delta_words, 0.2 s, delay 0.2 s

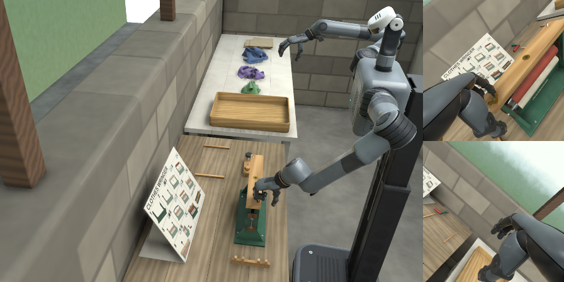R 433 717 2012, -28 96 0, -96 -28 1, 74, tips 17 1 124, 28 92 125, 6 92 125, -17 91 121. L 225 983 1141, 0 100 2, 90 1 -43, 36, tips 17 -10 124, 27 -82 125, 6 -44 75, -13 -40 66. Base. Camera 1225, 1 53 85, 100 -2 0

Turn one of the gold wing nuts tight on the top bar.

R right 1 tipaway 0 close 1t500500500i500500500m500501500r500500500 L left 6 away 2 ccw 3 tipleft 1 close 12t500487500i500500499m500500500r500500500 B500500500
